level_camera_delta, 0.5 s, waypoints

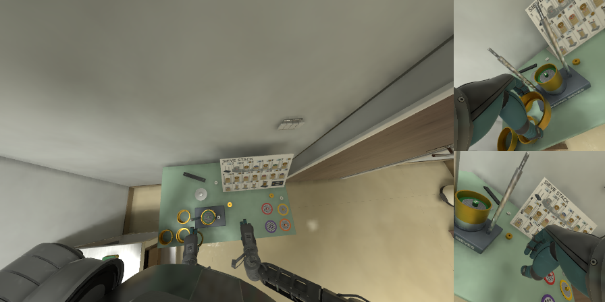R 94 937 -99, 4 100 9, -7 -8 99, 24, tips 16 27 124, 24 66 125, 6 66 125, -10 40 66. L -166 920 -150, -8 100 -1, 17 0 -99, 75, tips 15 -2 125, 24 -92 126, 6 -92 125, -10 -42 56. Base. Head 14 69. Camera 1847, 0 93 36, 100 0 0

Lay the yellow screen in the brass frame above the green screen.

R618532542500504499499t500501500i500500500m500500500r500500499 L564475579500511499486t501479500i499510500m500512499r500501500 B500500500
